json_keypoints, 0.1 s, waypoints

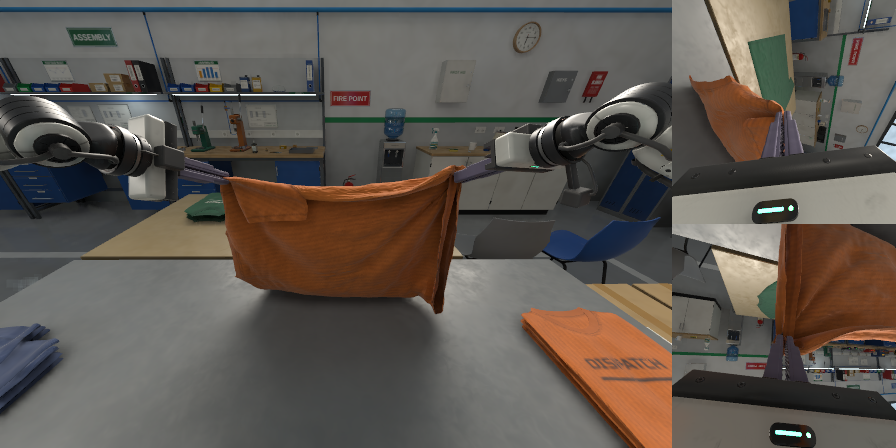R 671 -292 423, 84 22 -50, -20 97 9, 6. L 659 260 423, 85 -29 -44, 46 2 89, 3. Base. Head 0 27. Camera 162 0 560, 89 0 -45, 0 -100 0
{"right": {"points": [570.6, -318.4, 482.5, 673.9, -304.0, 421.9, 668.7, -279.2, 424.3]}, "left": {"points": [556.9, 295.0, 475.7, 664.3, 259.9, 433.6, 653.7, 259.4, 413.2]}, "base": [0.0, 0.0, 0.000], "head": [0.001, 0.470]}

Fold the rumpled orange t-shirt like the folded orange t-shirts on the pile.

{"right": {"points": [514.0, -321.1, 437.3, 607.5, -300.7, 363.6, 600.7, -274.8, 367.2]}, "left": {"points": [498.4, 303.6, 427.4, 598.9, 264.7, 373.7, 587.9, 264.4, 357.0]}, "base": [0.5, 0.0, 0.000], "head": [0.001, 0.460]}
